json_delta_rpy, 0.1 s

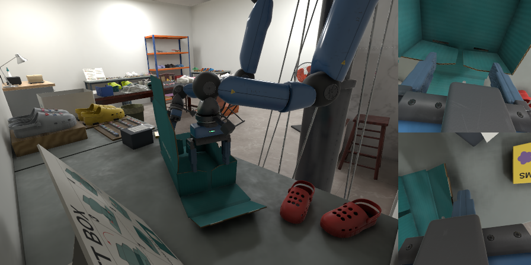R 501 -304 36, 37 33 -87, 2 -94 -35, 0. L 463 138 93, -1 1 -100, -100 -2 1, 92. Base. Camera 654 641 387, -29 -89 -34, -95 32 -4

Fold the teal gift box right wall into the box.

{"left": {"grip": 1.00}}
